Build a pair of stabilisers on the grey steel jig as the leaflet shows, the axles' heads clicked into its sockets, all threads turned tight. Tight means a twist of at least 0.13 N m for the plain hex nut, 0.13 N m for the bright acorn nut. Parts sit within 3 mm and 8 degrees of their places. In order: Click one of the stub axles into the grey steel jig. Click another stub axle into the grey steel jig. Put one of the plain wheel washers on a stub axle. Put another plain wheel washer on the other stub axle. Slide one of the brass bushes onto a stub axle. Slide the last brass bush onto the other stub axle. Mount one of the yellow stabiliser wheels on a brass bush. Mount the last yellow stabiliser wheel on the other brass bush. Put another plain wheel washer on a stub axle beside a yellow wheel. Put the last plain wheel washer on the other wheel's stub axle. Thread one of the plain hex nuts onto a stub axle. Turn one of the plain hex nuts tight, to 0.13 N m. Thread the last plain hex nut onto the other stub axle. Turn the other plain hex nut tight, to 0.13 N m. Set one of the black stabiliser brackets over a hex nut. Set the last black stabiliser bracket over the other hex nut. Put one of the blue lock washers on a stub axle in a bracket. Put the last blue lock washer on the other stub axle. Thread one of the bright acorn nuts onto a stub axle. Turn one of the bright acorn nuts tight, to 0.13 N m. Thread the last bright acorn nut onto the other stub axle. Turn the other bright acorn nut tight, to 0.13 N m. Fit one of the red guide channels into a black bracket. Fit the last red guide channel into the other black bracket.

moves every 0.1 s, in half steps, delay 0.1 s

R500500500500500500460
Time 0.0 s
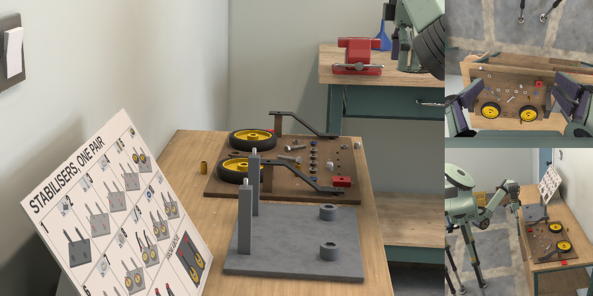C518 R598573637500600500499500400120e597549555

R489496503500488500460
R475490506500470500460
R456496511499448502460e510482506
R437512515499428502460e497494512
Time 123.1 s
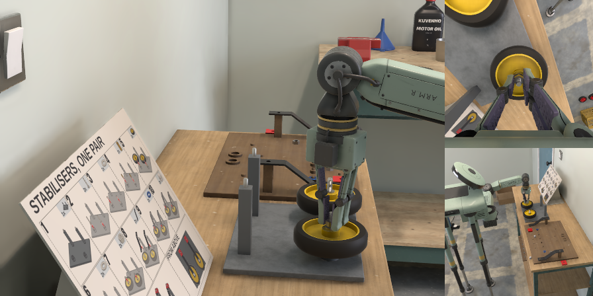C518 R545615521500600500577500437016e633573508

R500502500500614500500
R500502500500606500510
R500502500500566500508
hold
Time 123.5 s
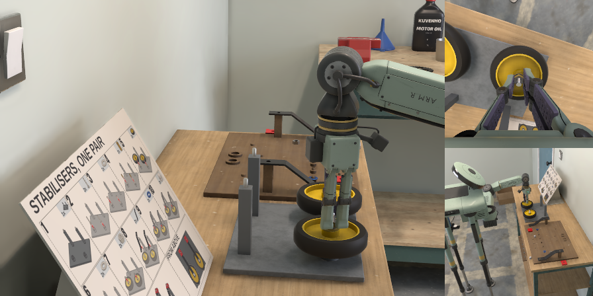C518 R545615521500600500507500400016e632577508

R500500500500504500500
R500498500500492500500
R500498500500456500500e505484503
R498496499500414500500
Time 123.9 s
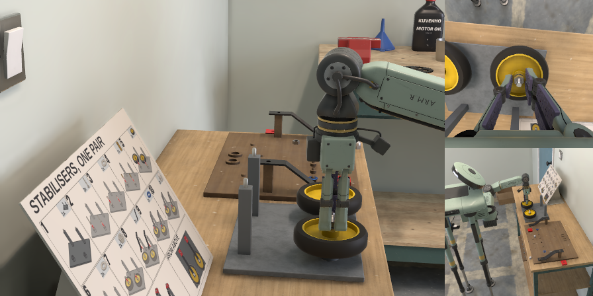C518 R545615521500600500497500400024e632578508

R500496500500394500500
R500498500500392500500
R500500500500392500500
R500500500500392500500
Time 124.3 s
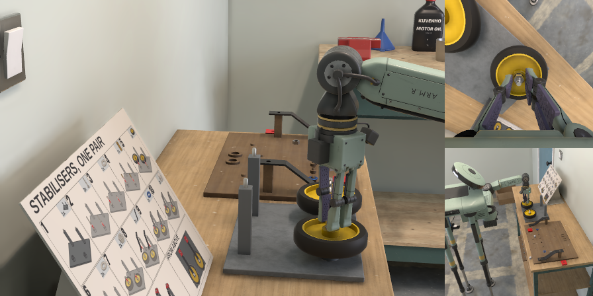C518 R545614521500600500562500422024e633572509

R500500500500392500500
R500500500500388500500e510464511
R500500500499390502500
R500500500500392500500e503494502
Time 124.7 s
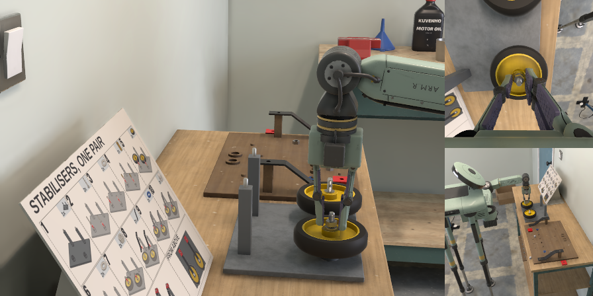C518 R545614521500600500600500491024e634566511

R500500500500390500500
R500502500502392501500e501494503
R500498500500390500500e501502498
R500500500500392500500
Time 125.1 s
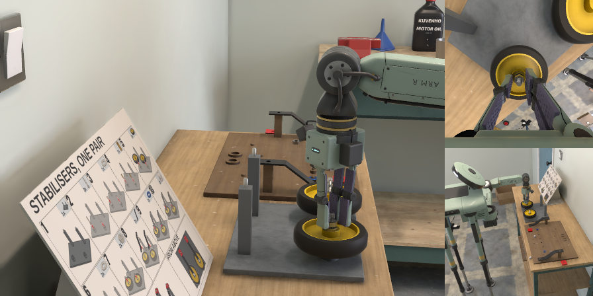C518 R545615521500600499575500566024e635563512

R500500500500392500500e498504499
R500500500500392500500e500504500
R500500500500390500500e501496503
R500500500500392500500e500500500
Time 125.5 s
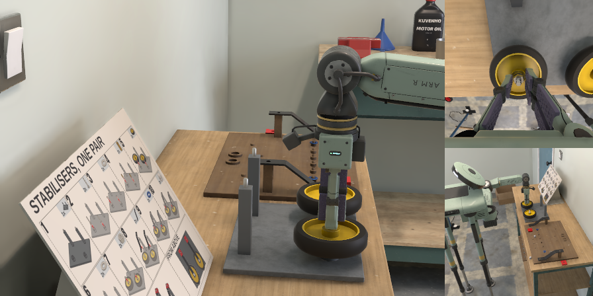C518 R545614521500600500505500600024e634564512

R500500500500392500500
R500500500500390500500e499506497
R500500500500390500500
R500500500500390500500e499506497
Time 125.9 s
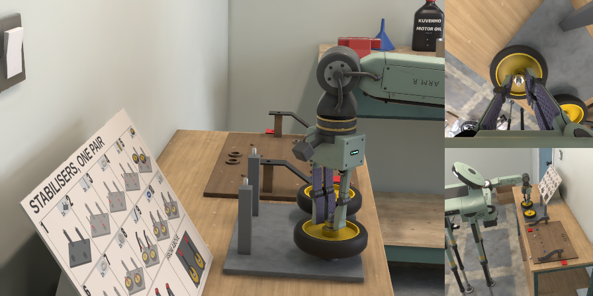C518 R545614521500600500432500573024e634563512

R500500500500390500500e499506497
R500500500500388500500
R500500500500388500500e500500500
R500500500500400500483
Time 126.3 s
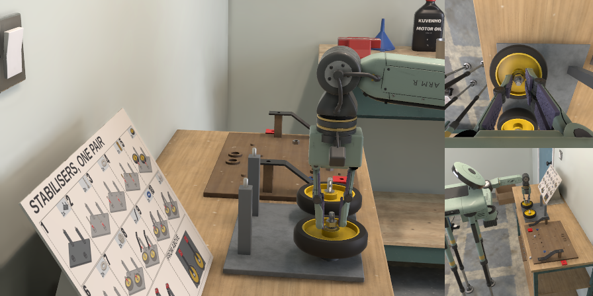C518 R545615521500600500400500501024e635563512

R500502500500434500500e500500500
R500500500
hold
hold
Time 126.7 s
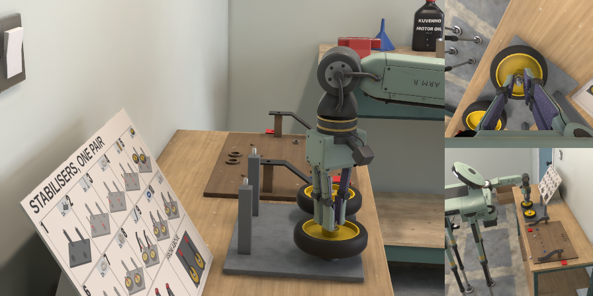C518 R545615521500600500411500454017e635563512

hold
hold
hold
R500498500500544500500
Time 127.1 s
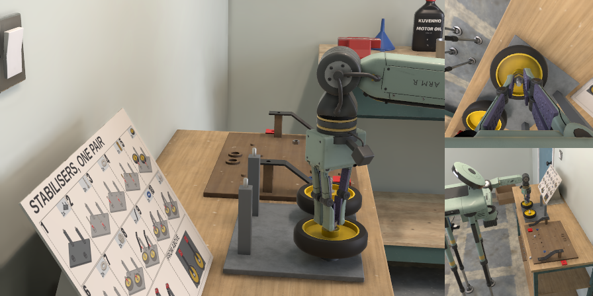C518 R545615521500600500411500454016e635563512

R500498500500588500500
R500498500500608500500
R500498500500610500500
R500498500500610500500
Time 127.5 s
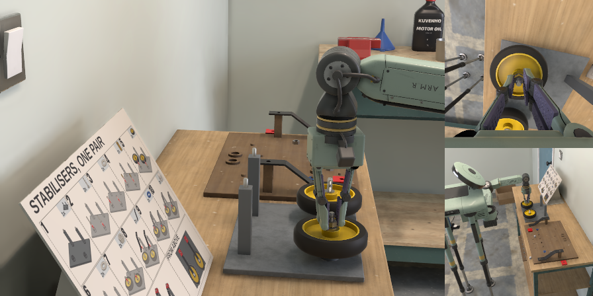C518 R545615521500600500400500503016e634567510

R500498500500610500500
R500498500500608500500
R500498500500608500500e500502500
R500498500500612500500
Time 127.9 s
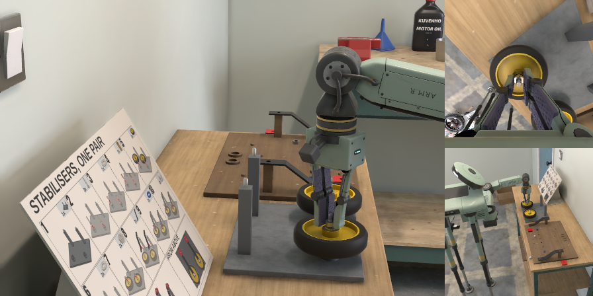C518 R545615521500600500433501574016e633573509

R500498500500610500500
R500498500500612500500e502494501
R500498500500610500500
R500498500500610500500
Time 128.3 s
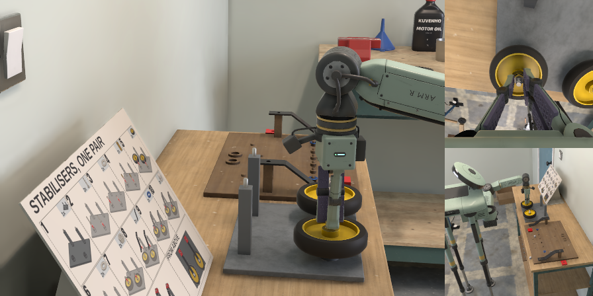C518 R545615521500600500507500600016e632573509

R500498500500610500500e503492502
R500498500500610500500
R500498500500608500500
R500498500500610500500e502494501
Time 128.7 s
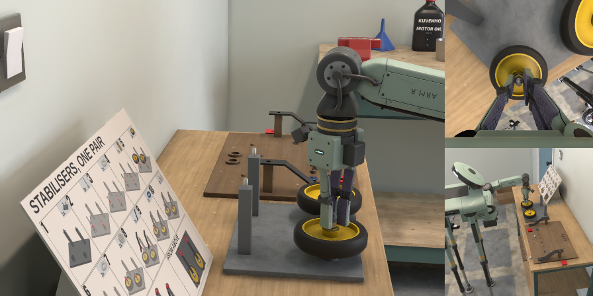C518 R545615521500600499577500564016e633573509

R500498500500610500500e505486503
R500498500500608500500
R500498500500608500500e502498501
R500498500500610500500e502494501
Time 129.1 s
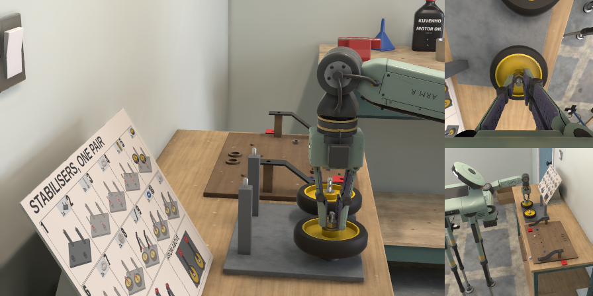C518 R545615521500600500599500488016e633573509

R500498500500610500500
R500498500500610500500e502496501
R500498500502610501500e503494502
R500498500500608500500
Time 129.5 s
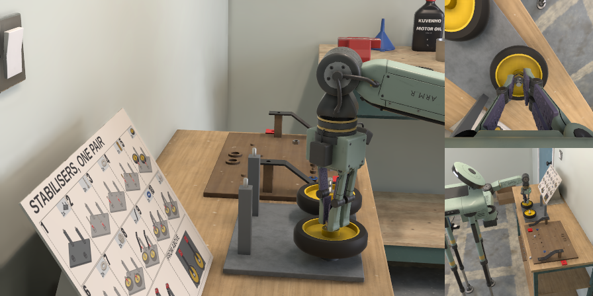C518 R545615521500600500560500420016e633573509

R500498500500604500510
R500498500500566500508
R500498500500524500500
hold
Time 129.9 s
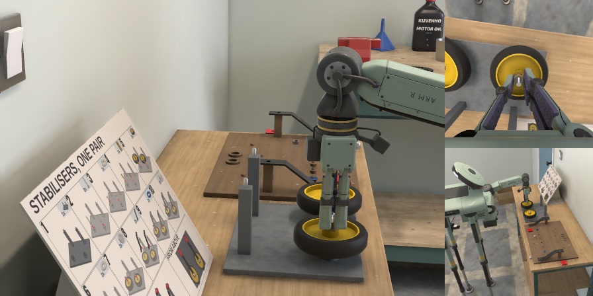C518 R545615521500600500497500400021e632576508

R500502500500492500500
R500502500500456500500
R500500500500416500500
R500500500500396500500
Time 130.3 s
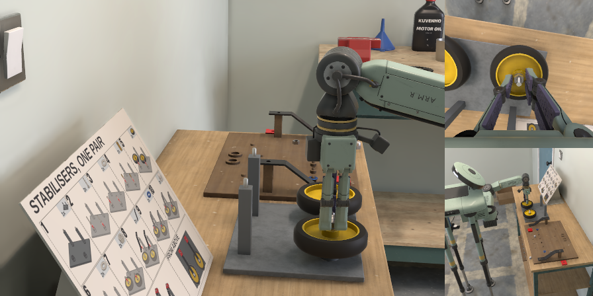C518 R545615521500600500509500400024e632575508

R500500500500392500500e512468507
R500500500500390500500
R500498500500392500500
R500500500500392500500
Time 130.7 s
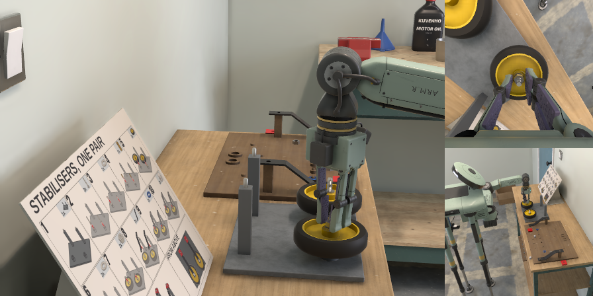C518 R545615521500600500577500436024e634569510

R500500500500390500500
R500500500499390502500e505490503
R501500498499390502500
R500500500502390501500e503494502
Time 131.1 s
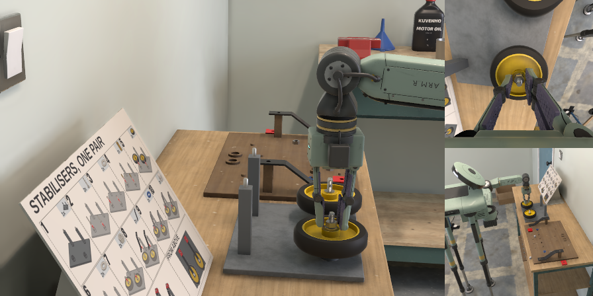C518 R545615521500600499599500511024e635564511

R500498500500390500500e498504499
R500500500500392500500
R500500500500392500500e497506498
R500500500500390500500
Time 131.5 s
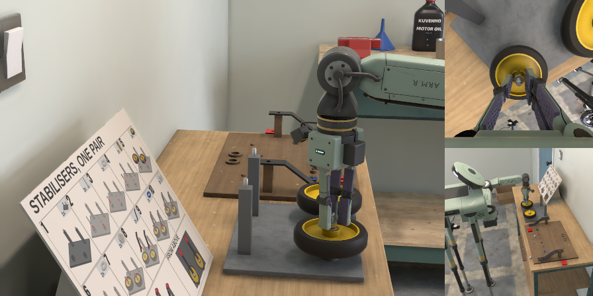C518 R545615521500600499561501579024e635563512

R500500500500390500500e498504499
R500500500500390500500e501504498
R499500502500392500500
R500500500500390500500e500500500
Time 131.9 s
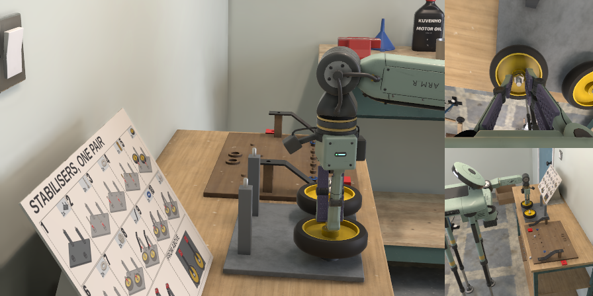C518 R545615521500600499485501599024e634564512

R500500500500392500500e501504498
R500500500500392500500e499506497
R500500500500390500500e498502499
R500500500500388500500
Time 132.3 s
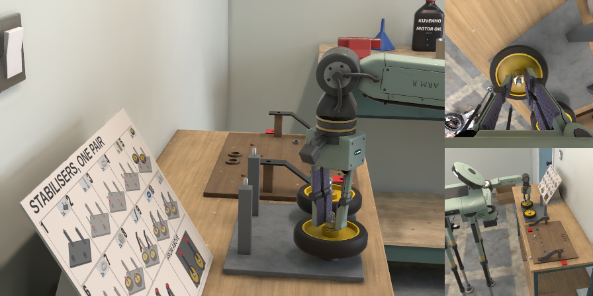C518 R545615521501600500419501559024e634564512

R500500500500392500500e500500500
R500498500500390500500e501504498
R500500500500400500483e502498501
R500500500500434500500
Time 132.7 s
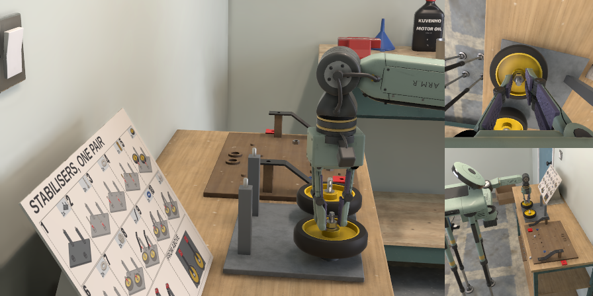C518 R545615521500600500402500482024e634564512

R500500500500476500500e501504498
R500500500500496500500
hold
hold
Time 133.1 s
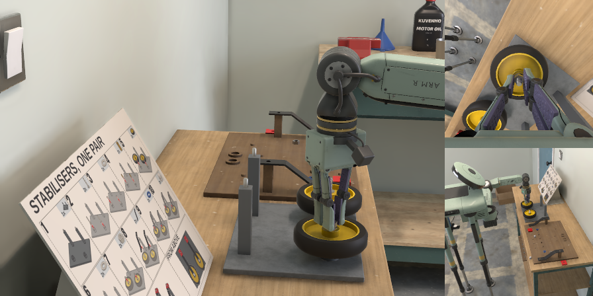C518 R545615521500600500411501454016e634564512

hold
hold
R500500500500544500500
R500500500500590500500
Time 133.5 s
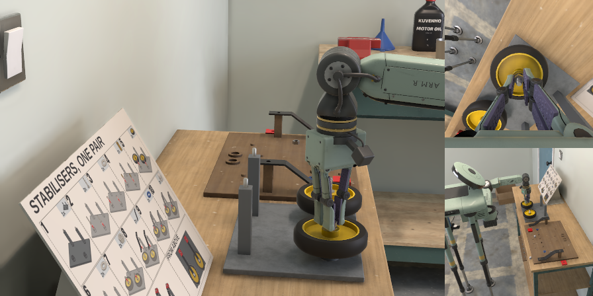C518 R545615521500600500411501454016e634564512

R500500500500610500500
R500500500500610500500
R498500499500610500500
R498500499500610500500
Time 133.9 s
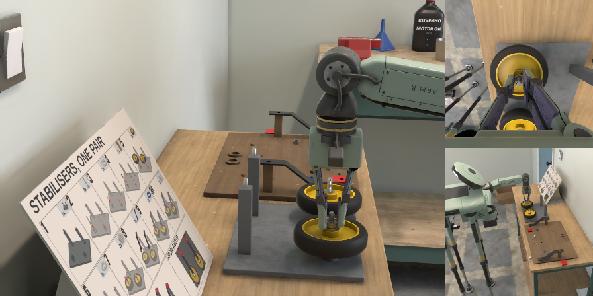C518 R545615521501600500403501524016e633569510

R498500499500608500500
R500500500500608500500e500500500
R500500500500608500500
R500500500500610500500e501504498
